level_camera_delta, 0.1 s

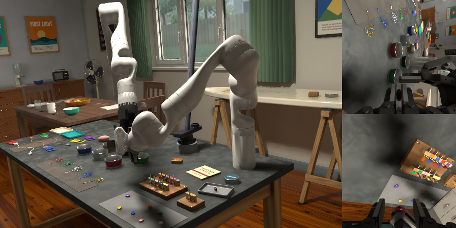R -176 345 1194, 5 91 -42, 92 -21 -34, 42. L -178 351 1153, -33 41 85, -6 -91 42, 6. Camera 511, -2 20 98, 100 8 0

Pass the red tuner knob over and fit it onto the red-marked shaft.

R498492519500500500513 L505500494496501504494
